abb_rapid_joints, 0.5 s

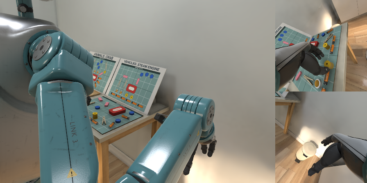R joints -28 47 43 132 57 -73 9, 350 -444 884, 0 0 -100, 100 0 0, 96, tips 15 -12 123, 21 106 124, 4 106 125. L joints 47 83 -74 131 50 -31 16, 361 266 803, 0 0 -100, -72 70 0, 40, tips 15 -19 124, 24 -74 126, 6 -75 125. Torso joints 266. Base. Camera -80 -613 1242, 67 66 -34, 71 -70 4
T_ROB_R: MoveAbsJ [-28.2,47.0,43.4,132.1,57.3,-72.6,8.6], vmax, fine, tool0;
T_ROB_R: g_MoveTo 96.0;
T_ROB_R: Set_thumb [15.0,-11.9,123.1];
T_ROB_R: Set_index [21.2,105.6,124.3];
T_ROB_R: Set_middle [4.0,106.2,125.3];
T_ROB_L: MoveAbsJ [46.8,82.7,-73.9,130.6,49.5,-31.4,16.2], vmax, fine, tool0;
T_ROB_L: g_MoveTo 40.4;
T_ROB_L: Set_thumb [15.4,-19.1,124.3];
T_ROB_L: Set_index [23.7,-74.4,125.5];
T_ROB_L: Set_middle [6.3,-74.5,125.1];
Set_torso [265.9];
Set_base [0.0,0.0,0.0];

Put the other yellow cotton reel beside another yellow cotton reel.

T_ROB_L: MoveAbsJ [43.2,79.1,-75.2,125.9,43.9,-28.4,18.0], vmax, fine, tool0;
T_ROB_L: g_MoveTo 33.9;
T_ROB_L: Set_thumb [15.4,-24.6,124.3];
T_ROB_L: Set_index [23.7,-70.4,125.5];
T_ROB_L: Set_middle [6.3,-69.5,125.1];
Set_base [0.0,0.3,0.0];
